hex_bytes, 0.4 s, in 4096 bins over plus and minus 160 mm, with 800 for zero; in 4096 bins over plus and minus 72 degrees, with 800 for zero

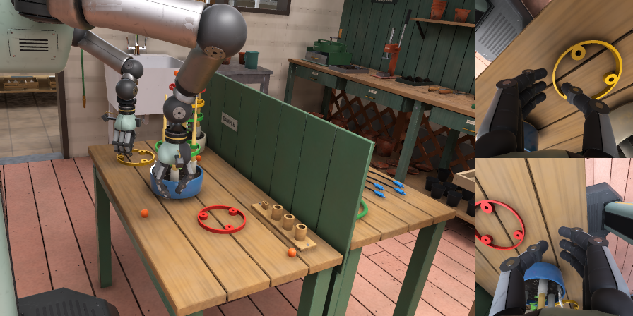R -136 519 1001, -3 100 -1, -94 -3 -35, 17, tips 0 -18 145, 23 16 147, 0 17 147, -23 17 146. L -369 577 1406, 0 100 0, 21 0 98, 24, tips 0 22 145, 23 -20 146, 0 -20 147, -23 -20 146. Base. Camera 1363, 4 38 93, 100 -10 0

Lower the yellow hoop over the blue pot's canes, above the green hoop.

800800800800800800DB78008008008008008008008008008008008007FB7FB8327FF800808D0F80080080080080080080080D7FB800800800800800800
